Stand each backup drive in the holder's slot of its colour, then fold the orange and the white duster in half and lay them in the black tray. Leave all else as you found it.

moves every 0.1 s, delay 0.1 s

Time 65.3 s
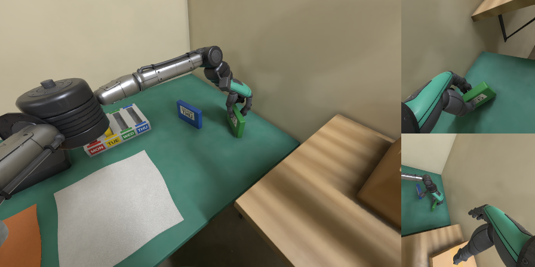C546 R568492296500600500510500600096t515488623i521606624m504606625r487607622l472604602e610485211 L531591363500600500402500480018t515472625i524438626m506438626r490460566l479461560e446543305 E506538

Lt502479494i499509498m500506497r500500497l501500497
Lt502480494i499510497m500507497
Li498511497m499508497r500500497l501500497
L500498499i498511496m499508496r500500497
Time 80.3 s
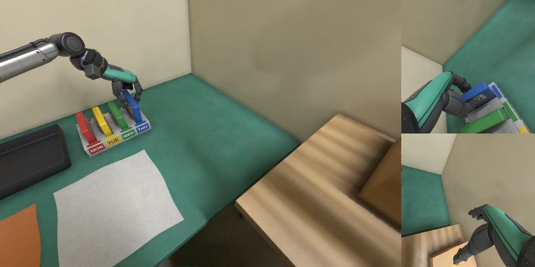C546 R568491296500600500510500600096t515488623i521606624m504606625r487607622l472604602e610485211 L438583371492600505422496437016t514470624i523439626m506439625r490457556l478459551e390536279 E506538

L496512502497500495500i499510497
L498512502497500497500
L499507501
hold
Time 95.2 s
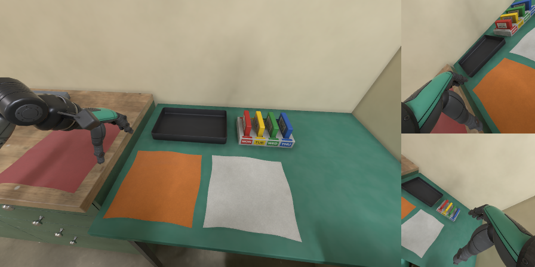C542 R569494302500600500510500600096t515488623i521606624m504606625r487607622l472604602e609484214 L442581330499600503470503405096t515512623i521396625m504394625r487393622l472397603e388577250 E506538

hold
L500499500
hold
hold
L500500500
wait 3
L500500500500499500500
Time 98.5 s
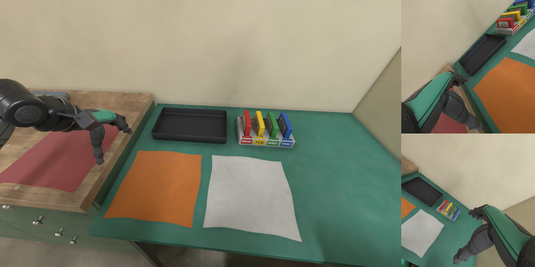C542 R569494302500600500510500600096t515488623i521606624m504606625r487607622l472604602e609484214 L441581330499600503471502404096t515512623i521396625m504394625r487393622l472397603e388577250 E506538

R516501498502504503500
R522502497502505504500e509511491
R527504497502507506500e509514488
R531506496502508507500e512518488
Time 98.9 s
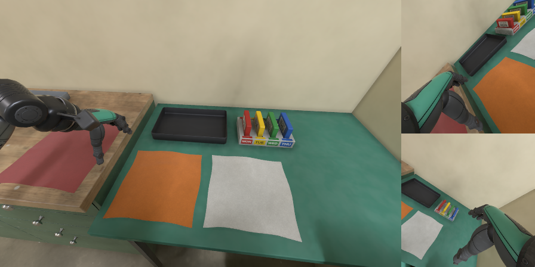C542 R575494302496600502515498599096t515488623i521606624m504606625r487607622l472604602e612488212 L441581330499600503471502404096t515512623i521396625m504394625r487393622l472397603e388577250 E506538

R533510496502509508500e515524489
R533513497502509510500e516527490
R532519498502508511500e516532492
R529522500502507511500e516534495
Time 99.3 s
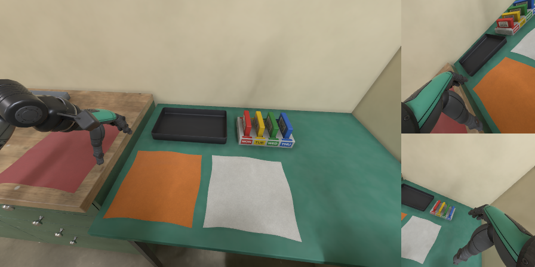C542 R588499300483598507528498596096t515488623i521606624m504606625r487607622l472604602e618498207 L441581330499600503471502404096t515512623i521396625m504394625r487393622l472397603e388577250 E506538

R523527504501506512500e516536501
R514529508500503512500
R505532512499501511500
R494532516498499510500e512536520
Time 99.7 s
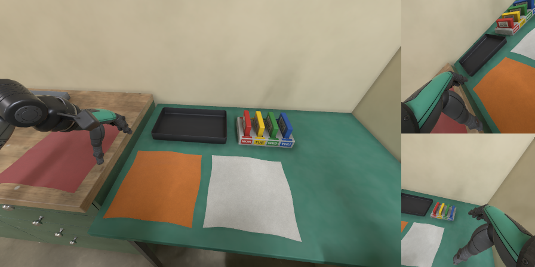C542 R598509302466593511536502593096t515488623i521606624m504606625r487607622l472604602e625514208 L441581330499600503471502404096t515512623i521396625m504394625r487393622l472397603e388577250 E506538

R483531520498497508500e511536528
R473529523498494506500e507530533
R463525524498492504500e504524537 Le500500500
R454522522499491502500
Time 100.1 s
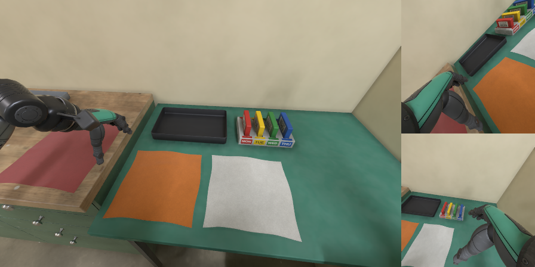C542 R591523310454588507531509595096t515488623i521606624m504606625r487607622l472604602e629528218 L441581330499600503471502404096t515512623i521396625m504394625r487393622l472397603e388577250 E506538

R443518521499489499500e498512547
R440516518499489496500e494505548
R442512514500490494500e491495543
R444511509501490492500e489489539
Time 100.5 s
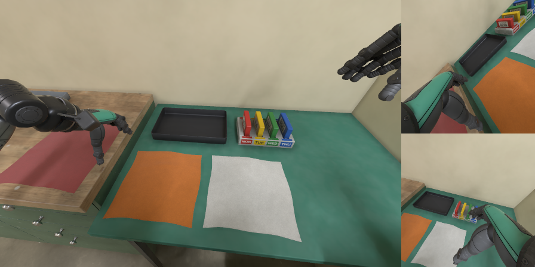C542 R569531319454589498517511598096t515488623i521606624m504606625r487607622l472604602e628534237 L441581330499600503471502404096t515512623i521396625m504394625r487393622l472397603e388577250 E506538

R447509504502490490500e487482535
R452510500503491488500e485481533
R457510499503492487500e484478528 Le501501501
R464511498503494487500e482477525
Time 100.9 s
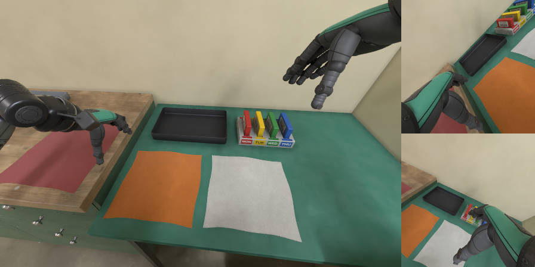C542 R547536321469595494504507600096t515488623i521606624m504606625r487607622l472604602e622527253 L441581330499600503471502404096t515512623i521396625m504394625r487393622l472397603e388577250 E506538

R470509497504495487500e484476519
R477510497504495488500e486477513
R483508497503496490500e487478509
R487508497503498491500e487483509
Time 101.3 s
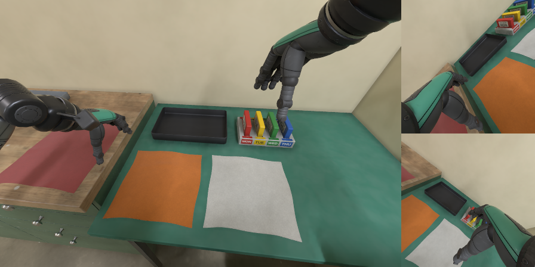C542 R534540321488599497496502600096t515488623i521606624m504606625r487607622l472604602e615517262 L441581330499600503471502404096t515512623i521396625m504394625r487393622l472397603e389577250 E506538

R491506499503499492500e490485506
R494504499502499494500e494489503
R496502499501499496500e496493502
hold
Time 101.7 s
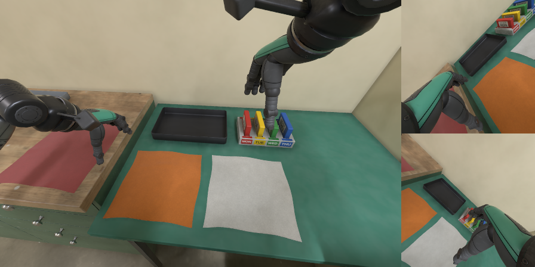C542 R530543320500600501494499600096t515488623i521606624m504606625r487607622l472604602e611510265 L441581330499600503471502404096t515512623i521396625m504394625r487393622l472397603e389577250 E506538

R500500500
hold
hold
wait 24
R492510500t500501501i500499501m500498500r500498500l500499501 L500504500t500494502i500502501m500502500r500502500l500502501
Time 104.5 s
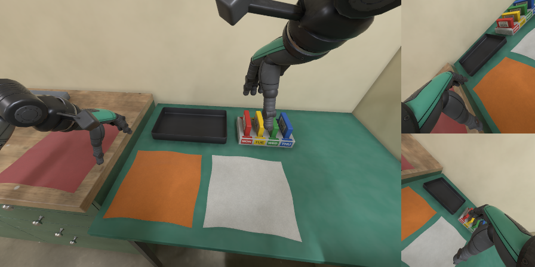C542 R530543320502600501494499600096t515488623i521606624m504606625r487607622l472604602e610509265 L441581330499600503471502404096t515512623i521396625m504394625r487393622l472397603e389577250 E506538

R484522501t500507501i500493501m500493500r500493500l500495503 L500509500t500487502i500507501m500508500r500507500l500506503
R476532502t500511501i500488501m500488500r500488500l500492504 L499515500t500484501i500512500m500512500r500512500l500510505
R471539503t500515501i500486501m500488500r500488500l500492504e481506523 L499518500i500512500m500512500r500511500l500511504
R469542503t500513500i500488500m500488500r500488500l501492504e477505524 L500520499t500491499i500510499m500512500r500512500l500505502
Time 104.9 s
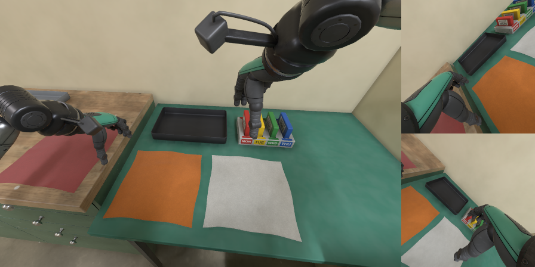C542 R524552321502600501494499600090t515494624i521598625m504600625r488600622l472600605e606511271 L441584330499600503471502404083t515501625i521404626m504401625r487400622l472404607e389579248 E506538

R469542503501500501500t500505500i500499500m500498500r500494500 L500520499t500496500i500505500m500510500r500511500l500504501
R469543502t500509500i500495500m500496500r500493500l501492502 L500519500t500496500i500505500m500505500r500505500l500503500
R469543502t500504500i500498500r500498500l500498501 L500519500t500496500i500502500m500499500r500504500
R470541503m500495500r500496500l499498500 L500519500t500491500i500504500m500499500l500501500
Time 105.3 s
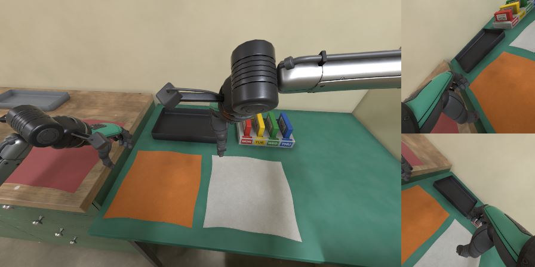C542 R510570322502600501494499600069t515506624i521590626m504591625r488588622l473589609e596515281 L441593330499600503471502404064t515493624i521413625m504414625r488414622l472412609e390581243 E506538

R471538503i500501500m500499500r500498500l499500499e469515519 L500518499t500498500i500501500m500501500
R477531502t500512499i500494500m500497500e474512514 L500514499t500502500m500503500
R484522501t500499500i500499500l499504499e483510509 L500510500t500504500
R492510501501499500500t500504500i500497500m500497500l499503498 L500504500
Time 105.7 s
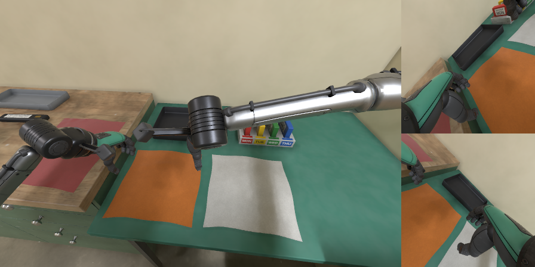C542 R498586323502600501494499600060t515512624i521586626m504587625r488585622l473584611e583521289 L441600330499600502471502404058t515488624i521416625m504414625r488415622l472413609e391583239 E506538

Rt500494500i500501500l499503499
Rl499503499 L501500499
Rl500501500
L500500500500501500500
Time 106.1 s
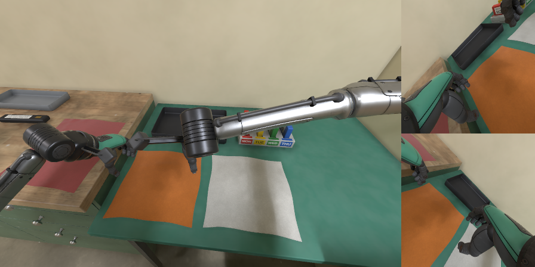C542 R496589324502600502493498600058t515511624i521584626m504584625r488585622l472588609e581523291 L441602330499600503471502404060t515490624i521416625m504415625r488415622l472413609e391583238 E506538

hold
R499505500 L500502500
R498515500 L500507501
R497527501 L500514501
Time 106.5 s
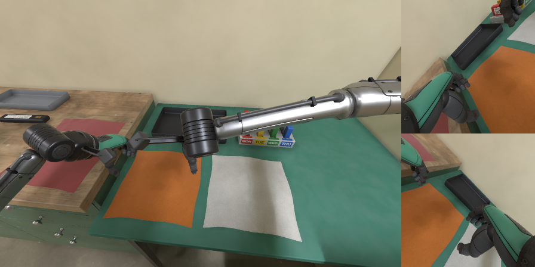C542 R496590324502600502493498600060t515510624i521584626m504584625r488585622l472587609e580523291 L441602330499600503470502405060t515490624i521416625m504415625r488415622l472413609e391583238 E506538

R496537501499501500500e491517505 L500520501
R494541501e489519505 L501522501
R494540502e487521505 L501522501
R496535501e491520503 L500519501
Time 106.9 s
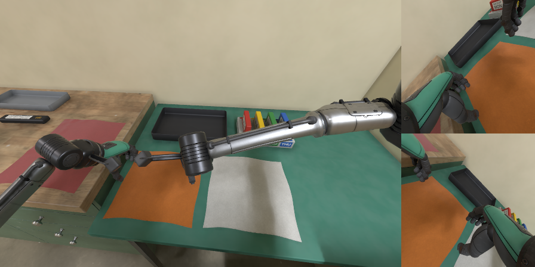C542 R494605325502600501494499600060t515510624i521584626m504584625r488585622l472587609e576531293 L441611331499600503470502405060t515490624i521416625m504415625r488415622l472413609e393585236 E506538

R497527501e494515502 L500516500
R499518500e495509501 L500511500501501500500
R500514499 L500512499
R499510500 L500510500
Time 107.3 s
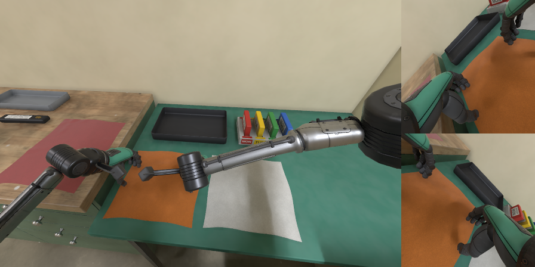C542 R493617325502600501494499600060t515510624i521584626m504584625r488585622l472587609e573537294 L441618331499600503470502405060t515490624i521416625m504415625r488415622l472413609e394586234 E506538

R499510500500500501500 L500510500
R500508500 L500507500
R501504499 L500504500
hold
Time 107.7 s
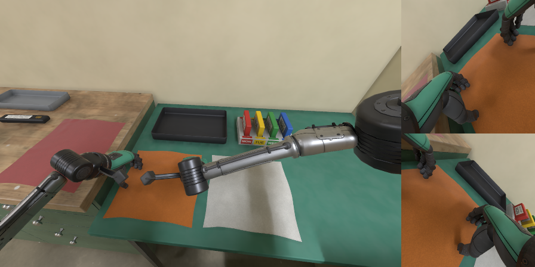C542 R492621326501600501494499600060t515510624i521584626m504584625r488585622l472587609e572540294 L441621331499600503469503405060t515491624i521416625m504415625r488415622l472413609e394587233 E506538

hold
R501503500t500499501 L500503500
R501502500 L500502500
hold
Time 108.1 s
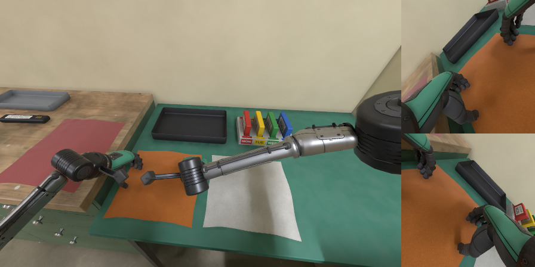C542 R492621326501600501494499600060t515510624i521584626m504585625r488585622l472587609e572540294 L441621331499600503469502405060t514491624i521416625m504415625r488415622l472413609e394587233 E506538

Rt500498500
Lt501500500
hold
Rt500501500i500498500m500497500r500497500l500498500 Lt501497500i500503500m500503500r500503500l500503500
R500502501t500504500i500499500m500499500r500494500l500494500 L500502501t501495500m500501500r500506500l500506500
R500502502t500511500i500495500m500497500 L500502502t501488500i500506500m500503500
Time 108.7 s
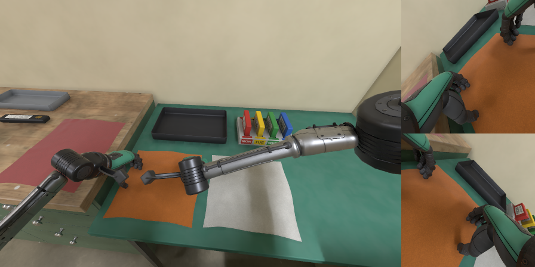C542 R492621326501600501494499600059t515510624i521584626m504584625r488583622l472586610e573540294 L441621331499600503469502405059t515491624i521417625m504417625r488417622l472415609e394587233 E506538

R501502503t501518498i500492499m500496499l500496500 L500502504t501480498i500508499m500504499r500504500l500504500
R501502504t501520498i500492499m500495499 L501502505t501479498i500508499m500505499
R501502505t501519497i500492499m500494499r500497500l500497500 L501502505t501481497i500507499m500505499r500504500l500503500
R501502506t501515497i500493499m500493500r500494500l500494500 L501502505t501486498i500507500m500507500r500506500l500506500
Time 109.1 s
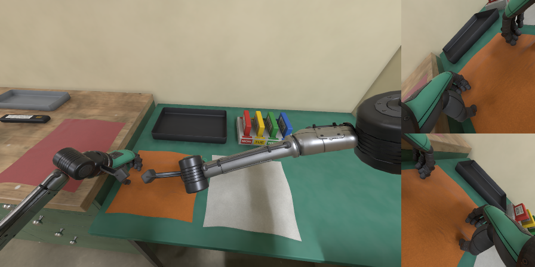C542 R492621326501600501494499600042t515520624i521576625m504579624r488579622l472581610e573540295 L442621332499600503469502405039t515477623i521426624m504421624r488422622l472420609e395587235 E506538

R501502506t501513498i500493500m500493500r500493500l500493500 L501501505t501489498i500507500m500507500r500507500l500507500
R501501504t500508499i500494500m500494500r500493500l500493500 L501501504t501492499i500506500m500506500r500506500l500506500
R501501503t500506499i500495500m500495500r500494500l500494500 L500501503t501494499i500506499m500506500r500506500l500506500
R501501503t500505499i499494499m500495500r500494500l500494500 L500501503t500495499i500505499m500505500r500505500l500505500
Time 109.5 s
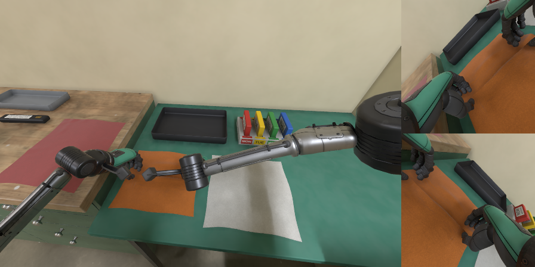C542 R492621328501600501494499600019t516535621i521568624m504571624r488571622l472573610e573540294 L442621334499600503469503405018t516464621i521434624m504429624r488429622l472428609e395587235 E506538

R501501503t500505499i499494499m500495500r500495500l500495500 L500501503t500495499i500505499m500505500r500505500l500505500
R501501503t500504499m500495500r500496500l500496500 L500501503t500496499i500504499m500504499r500504500l500504500
R501501503t500504499i500496499r500496500l500497500 L500501503t500496500i500504500m500504500r500504500l500504500
R501501503t500504500i500497500m500496500l500497500 L500500503t500497500
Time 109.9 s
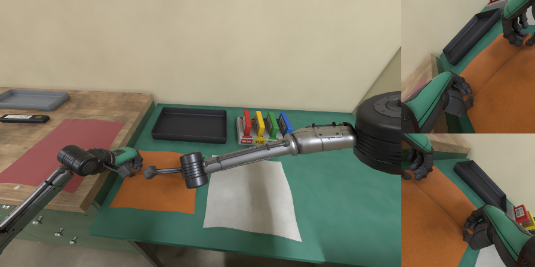C542 R492621329501600501494499600009t516540620i520562623m504565624r488565622l472567610e572540294 L442621335499600503469503405007t516459620i521439623m504434624r488435622l472434609e395588237 E506538

R501501503t500504500i500497500r500497500l500497500 L500500503i500503500m500503500r500503500l501503500
R501500503t500504499i500497500m500497500r500497500l500497500 L500501503t500497499i500503500m500504500r500503500l501503500
R501501504t500506498i500496499m500496499r500497500l501497500 L501501503t500497499i500503500r500504500l500503500
R501501504i500496499r500497500l501497500 L501500504t500497499m500503500l500503500
